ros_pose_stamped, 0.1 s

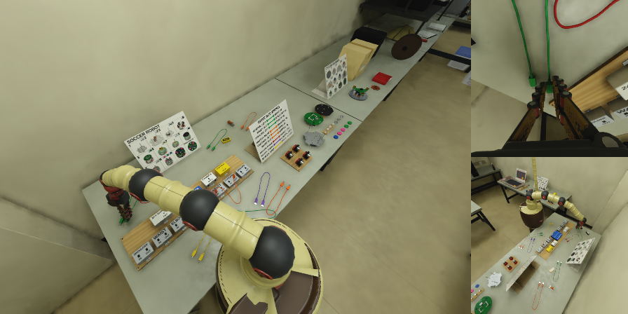R 722 338 52, -23 25 -94, -72 -69 -1, 14. Base. Camera 37 145 1085, 43 -42 -80, -69 -72 1
pose: {position: {x: 0.7223, y: 0.3381, z: 0.0521}, orientation: {x: -0.906, y: 0.387, z: 0.157, w: 0.074}}
gripper: {position: 0.0143}
base: {forward: 0.0000, left: 0.0000, turn_left: 0.000}

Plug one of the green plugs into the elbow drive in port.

pose: {position: {x: 0.7217, y: 0.3383, z: 0.0669}, orientation: {x: -0.906, y: 0.386, z: 0.159, w: 0.072}}
gripper: {position: 0.0000}
